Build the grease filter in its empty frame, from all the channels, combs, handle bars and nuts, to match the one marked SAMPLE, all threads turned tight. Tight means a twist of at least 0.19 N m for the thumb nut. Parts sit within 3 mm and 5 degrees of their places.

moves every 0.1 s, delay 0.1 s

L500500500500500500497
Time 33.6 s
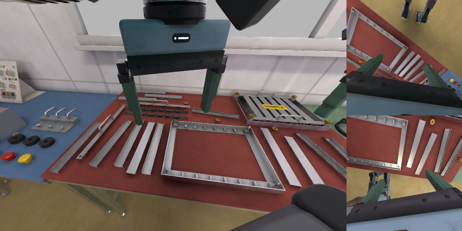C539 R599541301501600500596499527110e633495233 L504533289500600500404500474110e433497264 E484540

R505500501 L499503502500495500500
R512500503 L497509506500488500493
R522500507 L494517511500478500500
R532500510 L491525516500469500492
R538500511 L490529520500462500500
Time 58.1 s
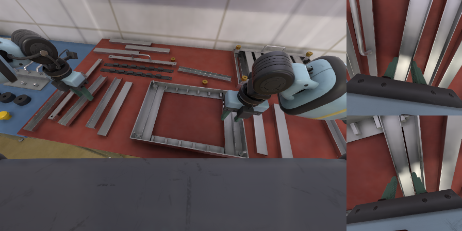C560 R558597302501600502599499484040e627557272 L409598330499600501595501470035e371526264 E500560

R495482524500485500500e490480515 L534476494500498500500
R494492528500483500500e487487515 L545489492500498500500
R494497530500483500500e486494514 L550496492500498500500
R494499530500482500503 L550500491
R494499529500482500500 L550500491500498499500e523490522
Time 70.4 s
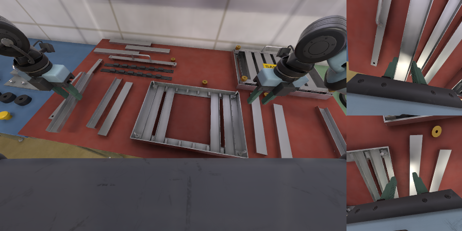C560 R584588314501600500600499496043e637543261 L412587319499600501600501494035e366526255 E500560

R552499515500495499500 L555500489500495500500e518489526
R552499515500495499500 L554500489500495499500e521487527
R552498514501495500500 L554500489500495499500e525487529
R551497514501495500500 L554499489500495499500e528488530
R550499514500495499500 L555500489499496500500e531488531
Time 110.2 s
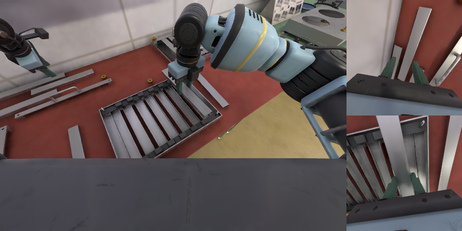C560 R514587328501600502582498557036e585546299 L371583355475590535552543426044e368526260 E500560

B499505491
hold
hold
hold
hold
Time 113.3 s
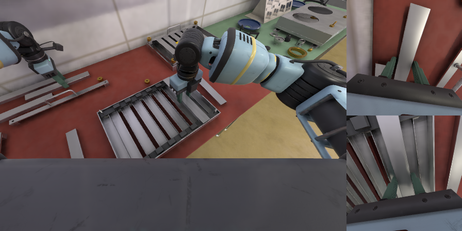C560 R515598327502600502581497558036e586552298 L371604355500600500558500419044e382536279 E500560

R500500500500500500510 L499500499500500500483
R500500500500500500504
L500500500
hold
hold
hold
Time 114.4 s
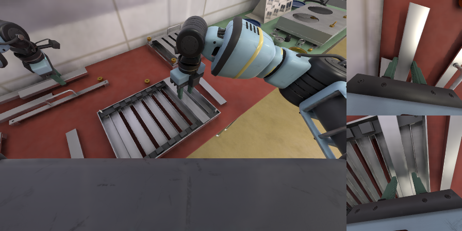C560 R516591328502600502581497558040e586549298 L372596354486597518558523422035e374531270 E500560

R525488526500502500500 L530476480507486505500
R532494533500503500500 L539487474501481501500
R533496534500503500500 L543495470497478498500
R531496533500503500500 L545499469495477495500
R529496531500503500503 L546500468496477494500e506492507
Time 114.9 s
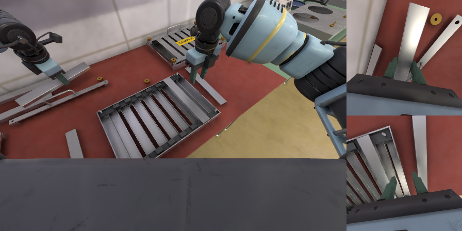C560 R530585343502600501584498555043e591544297 L389587342474595520577532445035e369525262 E500560

R524497525501503500500 L547501468496477494500
R517497518501502500500 L547500469496477494500
R510499510 L547501469497476494500
R503499504 L547500469498477494500
L547501469498477494500e509496511
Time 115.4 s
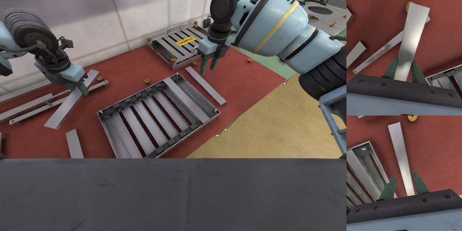C560 R540584353501600501586498552046e592542297 L414587325479598506596521482035e373522265 E500560

L548500469498477493500e510494511
L549500470499477493500e511495512
L548500470499477494500e512495513
L548500470500477494500e512494513
L548500471501477493500e515494514
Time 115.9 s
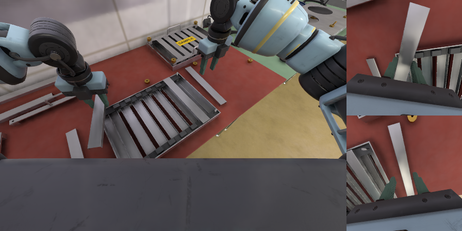C560 R540583353502600501586498552046e592542297 L439587309490599499597510524035e378520271 E500560

L547502472501477494500
L544507474501479494500
L532513480501485496500
L517517490500492498500
L506514496
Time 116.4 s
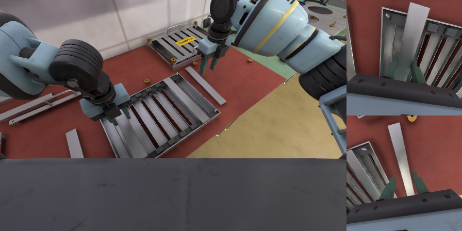C560 R540584353502600501586498552046e592542297 L459591296498600501583501556035e386518279 E500560

hold
hold
hold
hold
R500501500 L500500501
R500505500 L500500501501500500500
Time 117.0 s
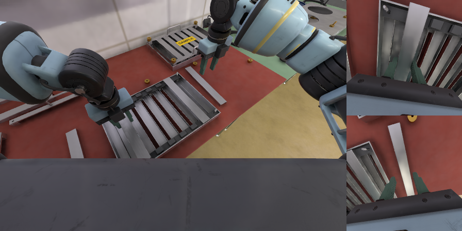C560 R540583353502600501586498552046e592542297 L460594296499600501582501557035e387520281 E500560

R501509500 L499500502502500500500
R501514500 L499502501503500501500
R501517499 L500504500503500502500
R501521499 L502503498
R501523500 L503502496
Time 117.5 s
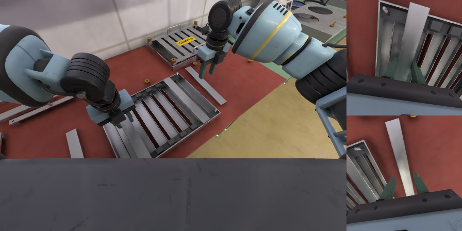C560 R540590352502600501586498552046e593545297 L460595296497600505582500557035e388520281 E500560

R501523499e501508499 L503502496499500499500
R501519499 L501503498
R500516500 L500503500498500499500
R500515500499500501500 L500504500498500498500
R500511500 L500503500498499498500
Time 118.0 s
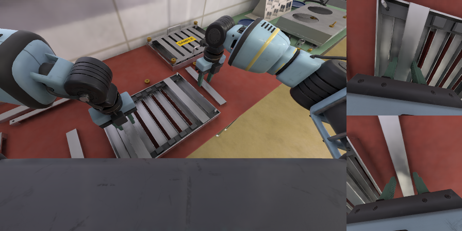C560 R541601352501600501586498552046e594550296 L461597295498600503582500557035e388521282 E500560

R500508500500500500500 L499502500
R500504500 L500501501499500500500
hold
L500500500
R500500500500500500481 L500500500500500500510
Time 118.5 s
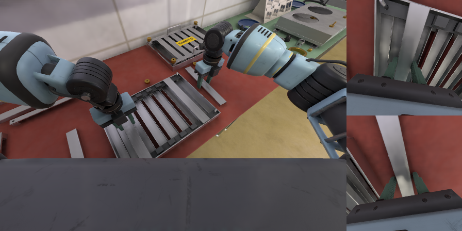C560 R541604352501600501586499552046e593552296 L461598296499600501582500557035e387522282 E500560

L500500500500500500504
hold
hold
R500499500 L500499500e500494499
R500491500 L500490500e499490497
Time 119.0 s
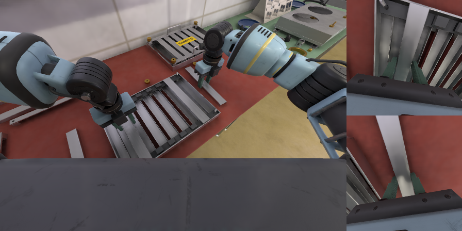C560 R541604352501600501586499552036e593552296 L461598296500600501582500557039e387522282 E500560

R499480499 L498480500500501500500
R495466496 L487474502500505500500
R488461490 L474475503500509501500
R476469480500499500500e494485504 L461483505500514501500
R466485470500497500500e493492503 L452494507499517502500
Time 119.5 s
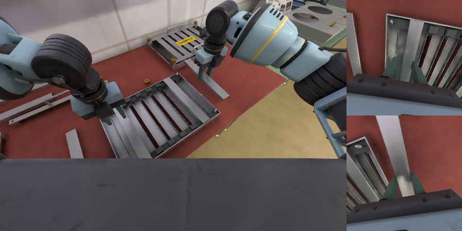C560 R537589349501600501586499552036e593547296 L453587297499600501587500549039e382517275 E500560

R461495466500497500500 L449499507499518502500
R460498465499497500500 L449499508499519502503
R460499465 L449499508500519502500
R460500465500498500500 L449500508500519502500e481511466
R462504467500497500500 L449499508500519503500
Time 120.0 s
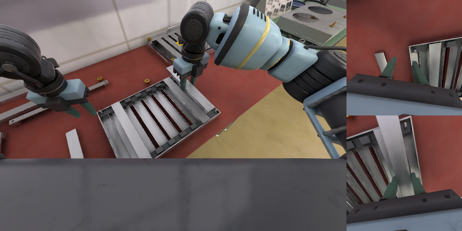C560 R516587331501600501583498555036e586546299 L425586301496600500599504516042e366525256 E500560

R467508471 L449499507500519503500
R479513481 L449499508500519502500
R491516491500499500500 L449500508500519502500
R498511498 L449499508501519503500
L449499508501519503500
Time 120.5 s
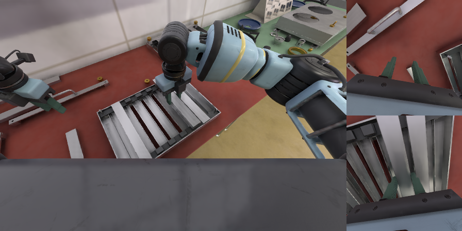C560 R504593321502600502581498558036e578550300 L397585305493600502598507481042e359531240 E500560

L449499508501519503500
L449499509501519502500
L449499509501519502500
L449499508501519503500
L449499508501519503500
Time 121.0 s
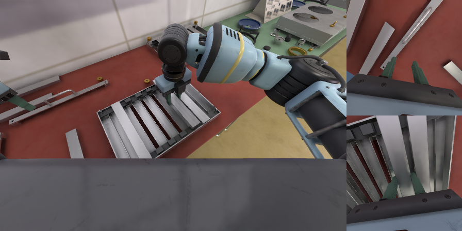C560 R504594321501600502581498558036e577551300 L370585310491599506585511449042e357536231 E500560

L450499508501518502503
L451499508502518502500
L454499508502517502500
L464499506501513502500
L476499505501509501500
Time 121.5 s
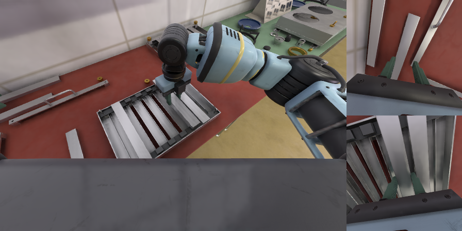C560 R504594321501600502581498558036e577550300 L344584314491599512564515425045e357537230 E500560

L489499503501505501500
hold
hold
hold
hold
R500501500500500501500 L500504500
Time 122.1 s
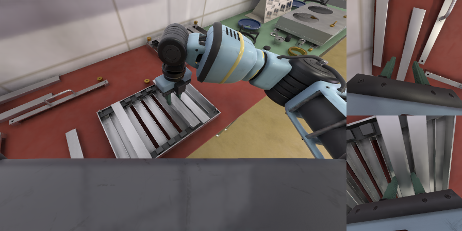C560 R504594321501600502581498558036e577550300 L339584315491599513559516421045e357536231 E500560

R500502500501500502500 L500509500499500499500
R500504500502500502500 L500514500498500499500
R500504499502500501500 L500516500497501498500
R501504497502500501500 L500519499496501497500
R503503496 L500521499495500497500
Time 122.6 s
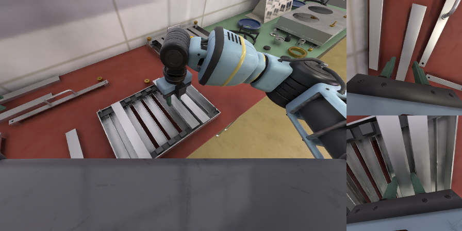C560 R504595320499600504581498558036e579552299 L339590315493599509559512420045e357536233 E500560

R503502497499500500500 L501520500494500497500
R501502499498500499500 L500518500495500497500
R500503499498500498500 L500516500497500497500
R500503499498500498500 L500514499498500498500
R500503499498500499500 L500511499
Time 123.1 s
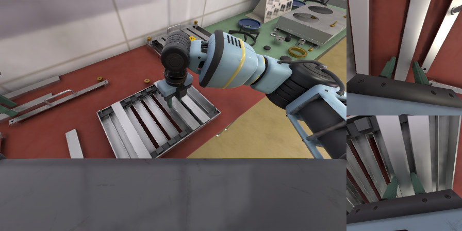C560 R505597320500600503581498558036e580553299 L339601314499600501559501420045e359537239 E500560

R500503500 L500508500499500500500
hold
R500500500500500500500
L500500499
R500499500500500500510 L500500499500500500481
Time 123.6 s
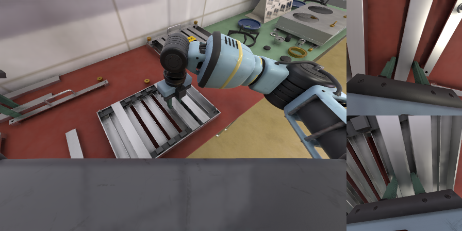C560 R505598320501600501581499558036e579553299 L339603314499600500559500420045e359537240 E500560

R500499500500500500504
hold
hold
R500499500 L500498500
R500491500 L500490500502500501500
R502481500 L501479501505500503500
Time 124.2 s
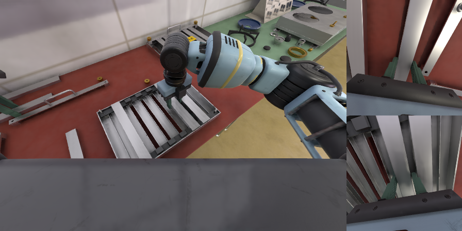C560 R505598320501600501581499558040e579553299 L339603314499600500559500420035e359537240 E500560

R513474500 L508466500507498505500
R526475500e524479498 L517460498508495505500
R540484500e539478493 L533469496505489503500
R550495500e545488488 L547485495501484501500
R554500500 L554495495499483500500
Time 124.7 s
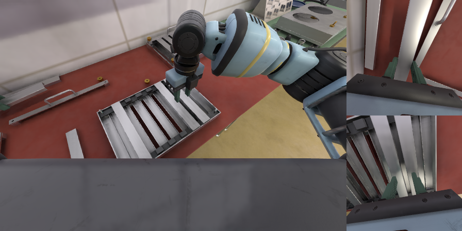C560 R515587320501600502581498558040e588545298 L347588313492599510566513426035e357537231 E500560

R554501500 L555499494499482499500
R553501500 L555500493499482498500
R553501500 L555501493499482497500
R553501501 L556501493499482497500
R553501501e536496472 L556501493498482498500e504491519
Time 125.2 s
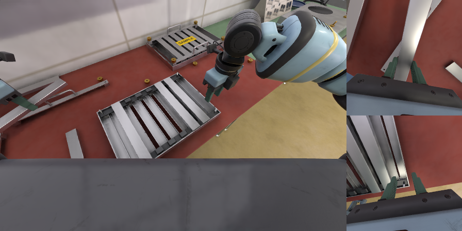C560 R544587320500600501581499558040e613545287 L376587310490599506587512452035e358536233 E500560

R552500500 L556500494498482498500e505489523
R548500500 L555499494499482498500e507490525
R537501500 L555500493499482497500e509490527
R525501501 L555500494500482498500
R512500501 L555500495500482498500
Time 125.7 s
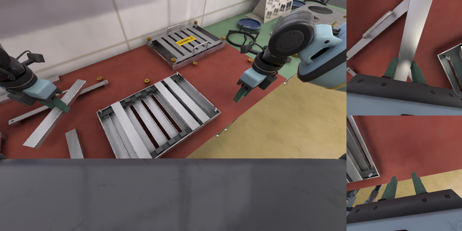C560 R570588319500600500581499558040e630544272 L406587306492600502598508483035e361532245 E500560

R504500500 L555500494500482497500
L555500494500481497500
L555500494500481498500e523488537
L555499495500482498500e528486538
L555499495500482498500e530489537
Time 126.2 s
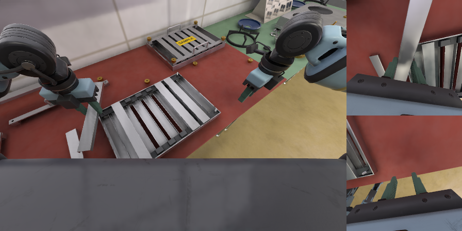C560 R573588319501600500581499558040e631544270 L436587303495600500598505518035e371527265 E500560

L555499495500482498500e535490537
L554500494500482498500
L552504495501483498500
L546510495501484498500
L529514497501490499500
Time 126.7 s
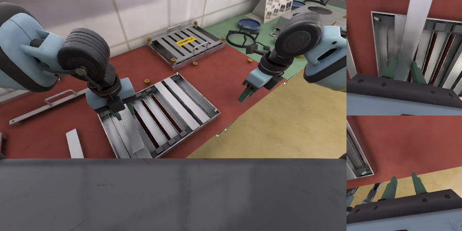C560 R573588320501600500581499558040e631544270 L465588300499600500587501549035e391522284 E500560

L512516499500496499500
L502511500
L500504500
hold
hold
